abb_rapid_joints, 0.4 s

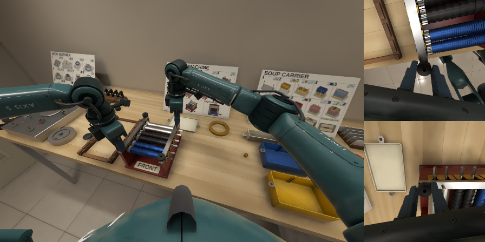R joints 82 4 -74 67 -103 100 152, 520 20 142, 0 1 -100, -100 3 0, 26. L joints 103 58 -102 123 -85 86 -155, 373 221 142, 0 0 -100, -63 -78 0, 27. Torso joints 440. Base. Head 0 42. Camera 112 0 495, 74 0 -67, 0 -100 0
T_ROB_R: MoveAbsJ [82.1,3.9,-74.0,66.9,-103.0,100.3,152.3], vmax, fine, tool0;
T_ROB_R: g_MoveTo 25.7;
T_ROB_L: MoveAbsJ [103.1,58.3,-101.9,123.4,-84.7,85.5,-154.8], vmax, fine, tool0;
T_ROB_L: g_MoveTo 26.7;
Set_torso [439.8];
Set_base [0.0,0.0,0.0];
Set_head [0.0,42.0];

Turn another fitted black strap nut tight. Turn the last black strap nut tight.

T_ROB_R: MoveAbsJ [82.2,3.3,-73.9,65.7,-102.7,100.9,156.0], vmax, fine, tool0;
T_ROB_R: g_MoveTo 34.2;
T_ROB_L: MoveAbsJ [102.8,58.1,-101.6,123.4,-84.8,85.9,-158.7], vmax, fine, tool0;
T_ROB_L: g_MoveTo 39.2;
Set_base [0.1,0.0,0.0];
